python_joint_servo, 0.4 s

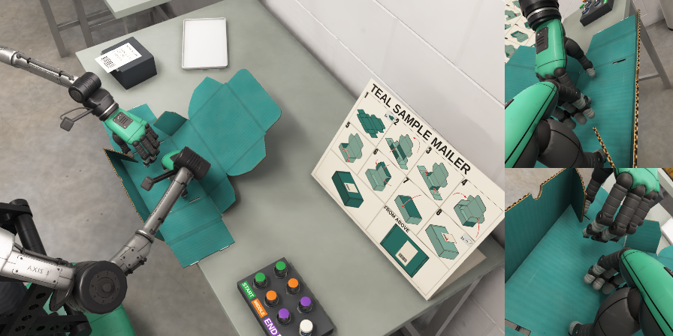R joints 41 25 -46 80 74 -72 -60, 480 -54 837, 2 1 -100, 2 100 1, 52, tips 15 13 124, 21 80 126, 4 80 125, -12 81 122, -27 83 109. L joints 43 50 -66 110 62 -39 -9, 424 52 863, 8 -14 -99, -49 86 -16, 41, tips 14 -19 124, 21 -75 125, 4 -75 126, -13 -75 121, -27 -78 109. Torso joints 316. Base. Camera 244 -849 1947, 30 53 -79, 86 -51 -1
right.servo_j([0.713, 0.445, -0.797, 1.391, 1.287, -1.250, -1.040])
right.gripper.move(0.052)
right.move_thumb(0.015, 0.013, 0.124)
right.move_index(0.021, 0.080, 0.126)
right.move_middle(0.004, 0.080, 0.125)
right.move_ring(-0.012, 0.081, 0.122)
right.move_little(-0.027, 0.083, 0.109)
left.servo_j([0.750, 0.879, -1.157, 1.926, 1.085, -0.675, -0.150])
left.gripper.move(0.041)
left.move_thumb(0.014, -0.019, 0.124)
left.move_index(0.021, -0.075, 0.125)
left.move_middle(0.004, -0.075, 0.126)
left.move_ring(-0.013, -0.075, 0.121)
left.move_little(-0.027, -0.078, 0.109)
torso.move(0.316)
base.move(0.000, 0.000, 0.000)

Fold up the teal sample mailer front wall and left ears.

right.servo_j([0.701, 0.431, -0.807, 1.348, 1.282, -1.231, -1.070])
right.gripper.move(0.038)
right.move_thumb(0.015, 0.026, 0.123)
right.move_index(0.021, 0.077, 0.126)
right.move_middle(0.004, 0.081, 0.125)
left.servo_j([0.745, 0.872, -1.155, 1.921, 1.078, -0.671, -0.143])
left.gripper.move(0.039)
left.move_thumb(0.016, -0.021, 0.124)
